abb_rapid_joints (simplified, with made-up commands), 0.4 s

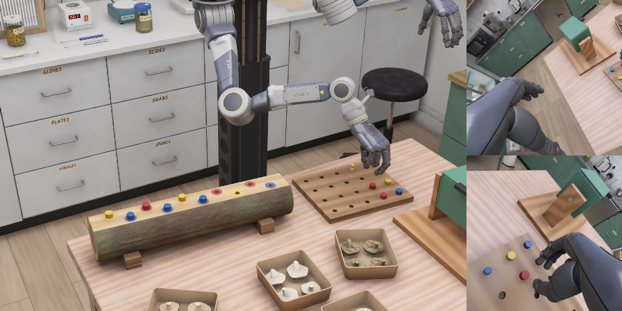R joints 7 53 -60 72 25 -70 33, 591 27 950, 0 -1 -100, 95 32 0, 23, tips 15 28 124, 24 66 126, 6 66 125, -10 40 66, -21 40 59. L joints -29 104 62 104 -74 -104 -71, 458 320 1236, 0 0 -100, -100 0 0, 96, tips 15 12 123, 21 -106 124, 4 -106 125, -13 -107 122, -28 -104 102. Torso joints 653. Base. Camera 1801 -1053 1915, -76 40 -51, 47 88 -1
T_ROB_R: MoveAbsJ [6.9,52.9,-59.6,72.5,24.8,-70.3,32.8], v10, fine, tool0;
T_ROB_R: g_MoveTo 22.8;
T_ROB_R: Set_thumb [14.7,28.0,124.5];
T_ROB_R: Set_index [24.1,65.8,125.6];
T_ROB_R: Set_middle [6.5,65.9,125.4];
T_ROB_R: Set_ring [-9.7,40.3,65.7];
T_ROB_R: Set_little [-21.0,39.6,59.1];
T_ROB_L: MoveAbsJ [-28.7,104.1,62.0,104.5,-74.1,-104.0,-71.4], v10, fine, tool0;
T_ROB_L: g_MoveTo 96.0;
T_ROB_L: Set_thumb [15.1,12.0,123.1];
T_ROB_L: Set_index [21.1,-105.6,124.2];
T_ROB_L: Set_middle [4.0,-106.2,125.3];
T_ROB_L: Set_ring [-12.5,-106.9,121.5];
T_ROB_L: Set_little [-28.1,-104.4,102.2];
Set_torso [653.2];
Set_base [0.0,0.0,0.0];

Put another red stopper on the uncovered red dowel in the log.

T_ROB_R: MoveAbsJ [5.2,50.9,-60.1,68.8,22.9,-65.9,33.3], v80, fine, tool0;
T_ROB_R: g_MoveTo 23.0;
T_ROB_R: Set_thumb [14.8,28.2,124.5];
T_ROB_R: Set_middle [6.4,65.9,125.3];
T_ROB_R: Set_ring [-9.8,39.9,65.1];
T_ROB_R: Set_little [-20.7,39.6,59.1];
T_ROB_L: MoveAbsJ [-28.6,104.1,62.0,104.5,-74.1,-104.0,-71.4], v10, fine, tool0;
